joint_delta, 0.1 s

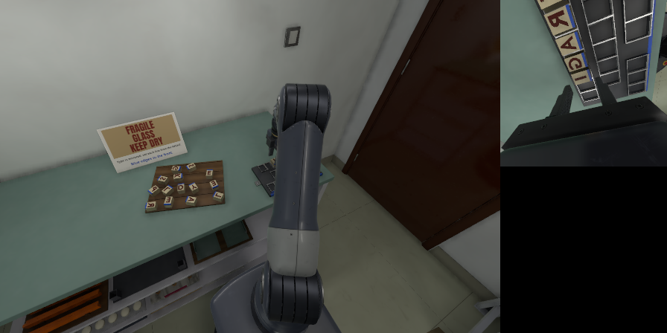R joints 31 48 68 5 65 -121, 526 -257 915, 1 9 -100, -100 3 -1, 46. Torso joints 496. Base. Head -26 47. Camera 13 116 1522, 61 -30 -73, -45 -90 0

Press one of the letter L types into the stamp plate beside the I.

R460466536497488575500 B500500500 E501500
